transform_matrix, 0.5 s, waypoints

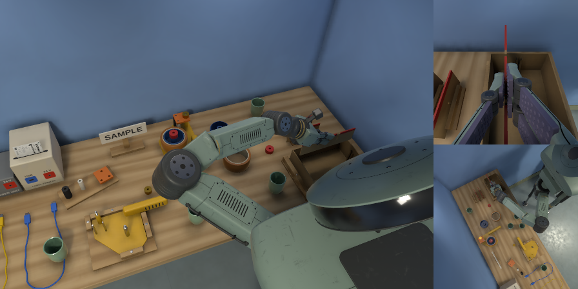R 571 -290 149, -1 -83 -56, -100 1 0, 2. Base. Camera -33 351 1031, 60 -25 -76, -36 -93 3
matrix: -0.003 -1.000 -0.005 0.571 -0.557 0.006 -0.831 -0.290 0.831 0.000 -0.557 0.149; gripper: 0.002
base: 0.000 0.000 0.000

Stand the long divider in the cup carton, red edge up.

matrix: -0.006 -1.000 -0.013 0.537 -0.552 0.014 -0.834 -0.290 0.834 0.003 -0.552 0.148; gripper: 0.000
